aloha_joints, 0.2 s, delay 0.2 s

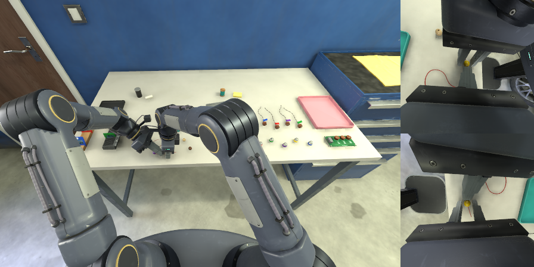R joints -46 65 -15 71 6 53 116, 475 154 14, -2 14 -99, 99 14 0, 24. L joints 11 45 -7 87 25 68 68, 474 184 19, -18 -66 -72, -97 -2 26, 0. Torso joints 493. Camera 51 4 653, 64 1 -76, 2 -100 0
[0.192, 0.779, -0.121, 1.524, 0.431, 1.181, 1.195, 0.00, -0.803, 1.132, -0.270, 1.243, 0.112, 0.931, 2.026, 0.22, 0.493]

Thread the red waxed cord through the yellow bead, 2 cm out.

[0.191, 0.779, -0.122, 1.524, 0.431, 1.181, 1.196, 0.00, -0.766, 1.112, -0.240, 1.274, 0.135, 0.891, 1.987, 0.22, 0.493]
